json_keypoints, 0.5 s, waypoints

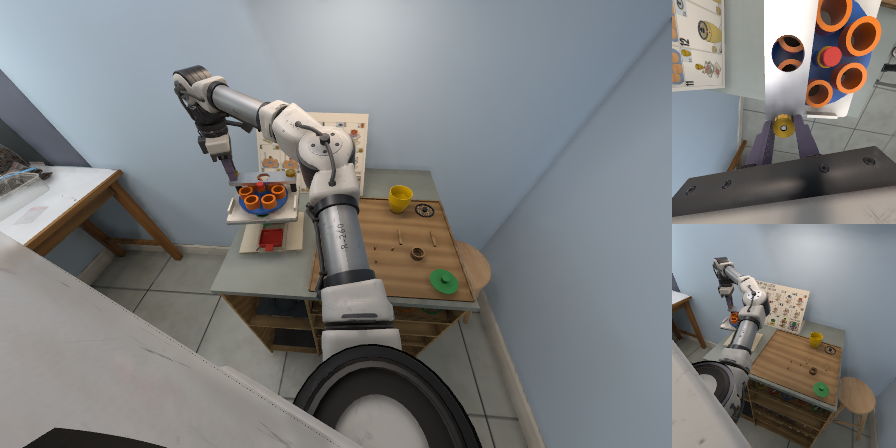R 613 531 1018, 0 0 -100, -71 -70 0, 27. Base. Camera 242 33 1399, 61 28 -74, 41 -91 0
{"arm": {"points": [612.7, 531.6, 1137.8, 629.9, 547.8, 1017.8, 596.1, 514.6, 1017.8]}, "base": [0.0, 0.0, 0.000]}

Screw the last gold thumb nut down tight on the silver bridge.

{"arm": {"points": [613.2, 531.1, 1135.6, 644.6, 535.9, 1015.8, 583.0, 525.4, 1015.5]}, "base": [-0.1, -0.1, 0.000]}
